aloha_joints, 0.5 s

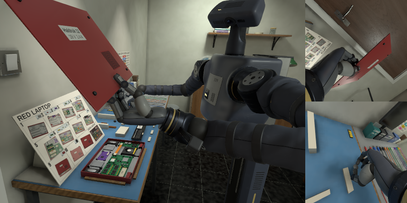R joints -6 59 6 89 28 -67 60, 451 -626 23, 1 0 -100, 55 -84 0, 6, tips 18 32 106, 18 62 108, 6 44 64, -10 41 57, -21 41 51. L joints 47 90 -67 139 -55 -55 -60, 482 321 444, 49 -14 86, -87 3 50, 0, tips 15 -41 124, 22 -53 125, 3 -51 125, -12 -49 117, -28 -53 108. Torso joints 707. Base. Camera 445 724 522, -11 -95 -29, -99 10 4
[0.828, 1.579, -1.165, 2.428, -0.954, -0.954, -1.056, 0.00, 0.015, -0.041, 0.124, 0.022, -0.053, 0.125, 0.003, -0.051, 0.125, -0.012, -0.049, 0.117, -0.028, -0.053, 0.108, -0.102, 1.025, 0.107, 1.553, 0.483, -1.175, 1.039, 0.06, 0.018, 0.032, 0.106, 0.018, 0.062, 0.108, 0.006, 0.044, 0.064, -0.010, 0.041, 0.057, -0.021, 0.041, 0.051, 0.707, 0.000, 0.000, 0.000]

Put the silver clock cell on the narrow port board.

[0.827, 1.577, -1.166, 2.427, -0.958, -0.956, -1.055, 0.00, 0.017, -0.080, 0.100, 0.019, -0.031, 0.114, 0.005, -0.037, 0.117, -0.011, -0.048, 0.118, -0.027, -0.053, 0.108, -0.197, 1.039, 0.076, 1.896, 0.487, -1.264, 1.067, 0.00, 0.018, 0.035, 0.104, 0.019, 0.057, 0.106, 0.006, 0.045, 0.063, -0.010, 0.043, 0.056, -0.021, 0.041, 0.051, 0.708, 0.000, 0.000, 0.000]
